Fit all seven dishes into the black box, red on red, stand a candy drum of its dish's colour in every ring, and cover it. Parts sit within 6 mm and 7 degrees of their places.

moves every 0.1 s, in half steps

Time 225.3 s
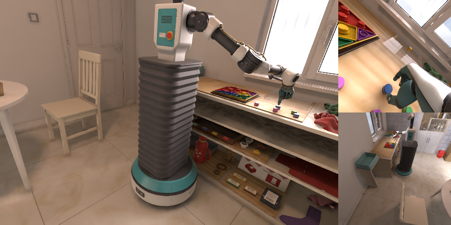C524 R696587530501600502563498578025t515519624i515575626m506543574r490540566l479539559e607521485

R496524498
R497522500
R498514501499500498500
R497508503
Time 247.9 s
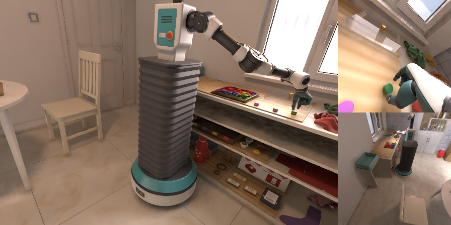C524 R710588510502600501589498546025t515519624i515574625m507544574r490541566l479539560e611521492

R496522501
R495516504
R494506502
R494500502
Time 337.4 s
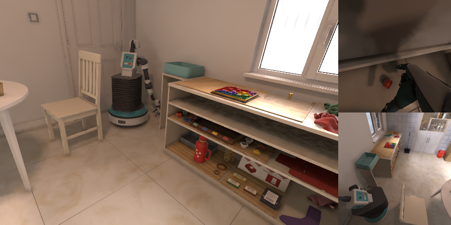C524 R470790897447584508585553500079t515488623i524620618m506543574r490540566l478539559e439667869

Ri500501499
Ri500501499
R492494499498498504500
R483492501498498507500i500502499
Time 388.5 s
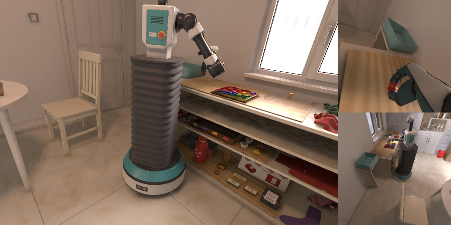C524 R585567646500600502490498600020t515528624i524563626m506564625r490543556l478542551e581542545

R577500513
R593506517
R599536518
R588570517
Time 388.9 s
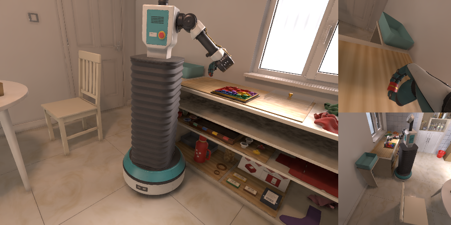C524 R603572649499600502490498600020t515528624i524563626m506564625r490543556l478542551e592531545

R556588512
R526584507
R506566501
R500544500
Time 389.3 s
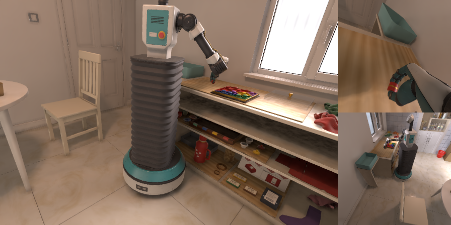C524 R608586650499600502490498600020t515528624i524563626m506564625r490543556l478542551e586539550

R497522500499500498500
R497510500
hold
hold
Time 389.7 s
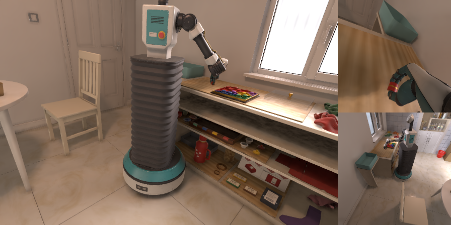C524 R608590650500600502490498600020t515528624i524563626m506564625r490543556l478542551e584541551

hold
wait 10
R498502501493500498500
R498508501485500497500
R498512504480500498500
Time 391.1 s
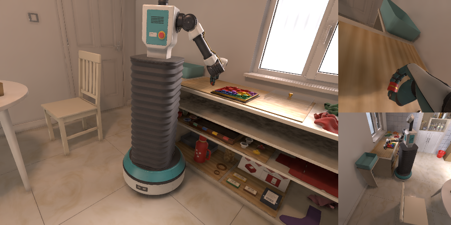C524 R609591650501600496490504599020t515528624i524563626m506564625r490543556l478542551e582542554

R497512505480500498500
R498510504483500498500
R497510503486500498500
R498506501
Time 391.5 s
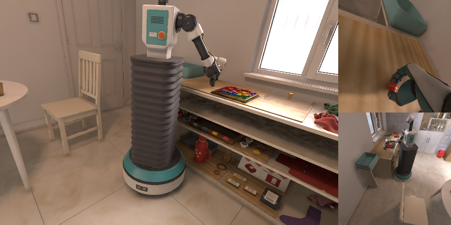C524 R609593650501599486491514599020t515528624i524563626m506564625r490543556l478542551e578546561

R497504500
R497502500
R497502500
hold
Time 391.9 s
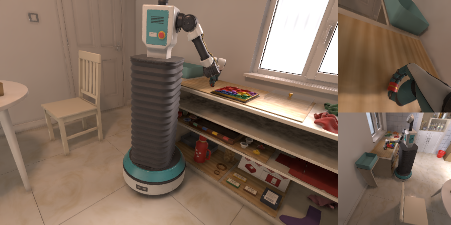C524 R609595650502599485491516598020t515528624i524563626m506564625r490543556l478542551e578546562

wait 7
Rt500506499i499496499m500498500
Rt500501500i500499500m500499500
Rt500498500i500502500m500502500
Rt500496500i500504500m500504500
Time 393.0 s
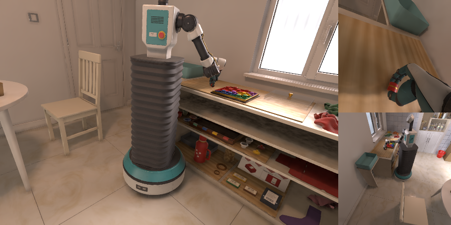C524 R608595650502599485491515598023t515526625i524564626m506565625r490543556l478542551e578546562

Rt500491500i500512500m500510500r500499502l500499501
Rt500493500m500508500l501498503
Rt500496500i500506499r500498506l501498505
Rr500499504
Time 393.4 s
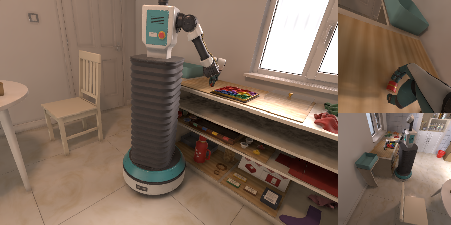C524 R609595650502599485491515598040t515519625i524575626m506574625r490541559l478540554e578546562

hold
Rr500500502l500500502
Rt500501500
Rr500500502l500500502
Rr500500502
Rr500500502l501500502
hold
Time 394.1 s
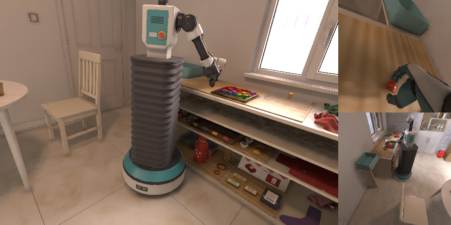C524 R608595650501599485491515598040t515519625i524574625m506574625r490541565l479539560e578546562

hold
Rr500499501
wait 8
R499490498506500501500
R499480498511500501500
R499468496516500500500
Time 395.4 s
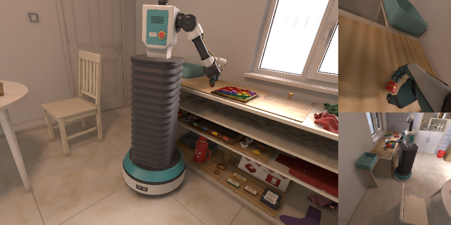C524 R609593650501599488491512599040t515519625i524574625m506574625r490540566l479539560e579545560

R499462496517500502500
R499460496517500502500
R499464498516500500500
R497472500511500501500
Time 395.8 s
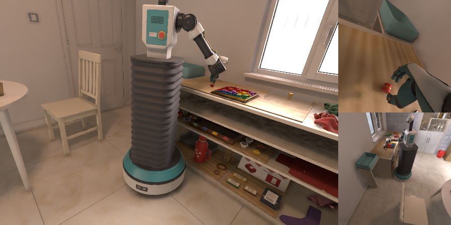C524 R609587650500600498490502600040t515519625i524574625m506574625r490540566l479539560e585540552

R496482501
R497492500503500500500
hold
hold
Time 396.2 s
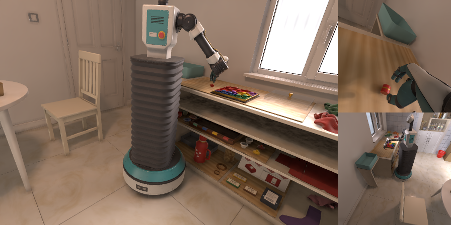C524 R608585650500600502490498600040t515519625i524574625m506574625r490540566l479539560e586538550

R498496501
hold
Rt500499500i500502501
Rt500492501i498509502m499492497
Rt500481501i496518501m499478480
Rt500475499i493525498m500472461
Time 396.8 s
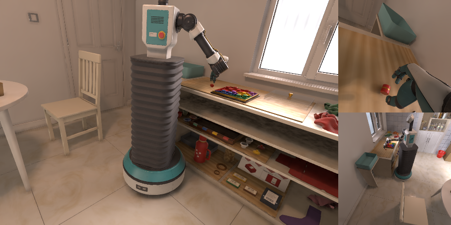C524 R609585650500600502490498600048t515511626i522584627m506563618r490540566l479539560e586538550

Rt500477497m501481457
Ri495512497m501494473
Rm500499489
Rm500499496
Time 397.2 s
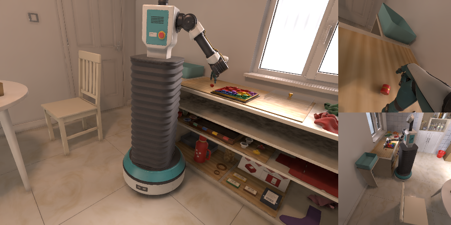C524 R609585650500600502490498600070t515489623i516604624m506544577r490540566l479539560e586538550

Ri500501500
Rm500500499
hold
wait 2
R498496501499510506500t500506501i500497501
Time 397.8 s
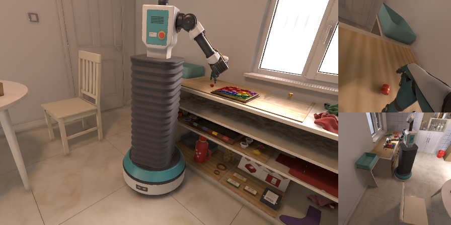C524 R608585650500600502491498600071t515488623i515606624m506544574r490540566l479539560e586538550

R500494500499520511500t500518502i500488502
R500494500499534518500
R502494499502544522500t500513500i500487500
R500496497504554527500t500511500i500489500
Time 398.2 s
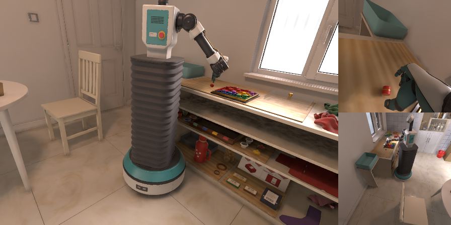C524 R609584650488599504515498599045t515507624i515590626m506544574r490540566l479539560e586538548

R502498496507558531500t500506500i500489500
R501498494511562532500t500507500i500489500
R501500494514562530500t500504500i500496500
R499500493517562527500i500496500
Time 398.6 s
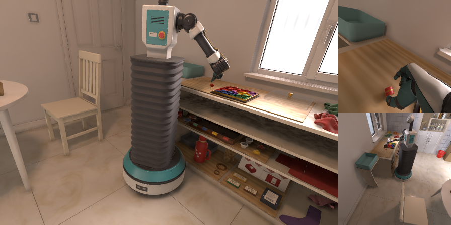C524 R608584649472594520553498585032t515515625i515579626m506544574r490540566l479539560e586537542

R498500494520562525500t500498500i500499500
R497500493524564524500t500503499i500494499m500500499r500500499l500500499
R495500494526564523500t500502500i500499500m501500500r500501500l500499500
R495502494528562519500t500504500i500496500r500500499l500500499
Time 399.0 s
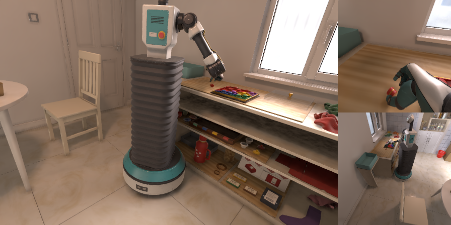C524 R608584649472584546583498555028t515516624i515576625m506544574r490540566l479539559e578540536

R493502495528562516500t500500501i500502500m500500501r500500501l500500501
R493504495526554513500t500499500
R495502497522544508500t500499500
R496504498517532505500
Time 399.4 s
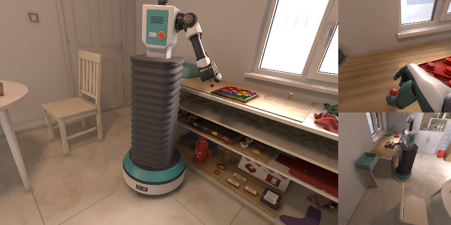C524 R608584648485573566597498524029t515516625i515577625m506544575r490540567l478539560e565548535

R497506500511520501500r500500499
R498506501506510501500l500500499
R500506503
hold
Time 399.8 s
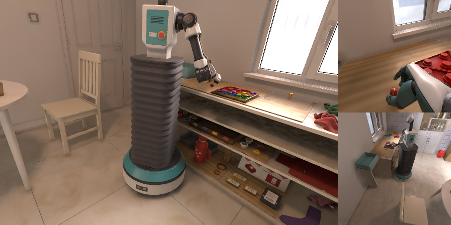C524 R608586649489571570598498517029t515516625i515577625m506544575r490540566l478539559e560550536

hold
hold
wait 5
R499516498500502500500
R499532498500504500500
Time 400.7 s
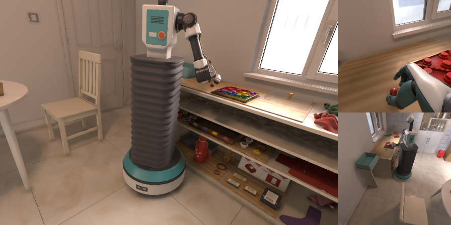C524 R608588648489571570599498517029t515516625i515577625m506544575r490540566l478539559e559551536

R499540498
R498534501
R498524501
R498514501
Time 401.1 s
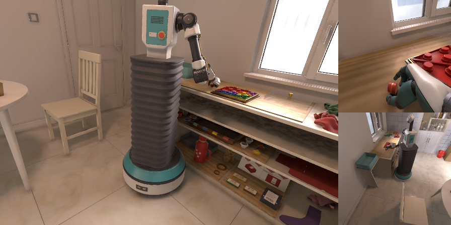C524 R608594648490571570599498516029t515516625i515577625m506544575r490540566l478539559e556552538

R498506501
hold
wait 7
Rt500505500i500496500
hold
